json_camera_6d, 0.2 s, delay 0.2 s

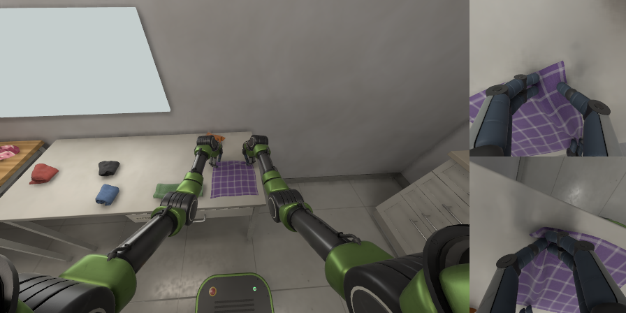R 85 34 1008, 1 67 74, 50 64 -58, 0, tips 0 -9 146, 12 5 146, -12 5 147. L -109 38 995, -1 67 74, 45 -66 61, 27, tips 0 23 146, 12 -21 147, -12 -22 147. Base. Head -3 49. Camera 1600, 0 -66 -75
{"right": {"position": [0.085, 0.034, 1.008], "rotation": [0.867, -0.375, 0.328, 0.498, 0.643, -0.582], "gripper": 0.000, "thumb": [0.000, -0.009, 0.146], "index": [0.012, 0.005, 0.146], "middle": [-0.012, 0.005, 0.147]}, "left": {"position": [-0.109, 0.038, 0.995], "rotation": [-0.895, -0.338, 0.290, 0.445, -0.660, 0.606], "gripper": 0.027, "thumb": [0.000, 0.023, 0.146], "index": [0.012, -0.021, 0.147], "middle": [-0.012, -0.022, 0.147]}, "base": [0.000, 0.000, 0.000], "head": [-0.049, 0.849]}

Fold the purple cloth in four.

{"right": {"position": [0.085, 0.035, 1.009], "rotation": [0.867, -0.374, 0.329, 0.498, 0.642, -0.583], "gripper": 0.000, "thumb": [0.000, 0.003, 0.140], "index": [0.012, -0.004, 0.142], "middle": [-0.012, -0.004, 0.143]}, "left": {"position": [-0.105, 0.038, 0.995], "rotation": [-0.895, -0.336, 0.293, 0.445, -0.650, 0.615], "gripper": 0.032, "thumb": [0.000, 0.025, 0.146], "index": [0.012, -0.024, 0.147], "middle": [-0.012, -0.024, 0.147]}, "base": [0.000, 0.000, 0.000], "head": [-0.051, 0.851]}
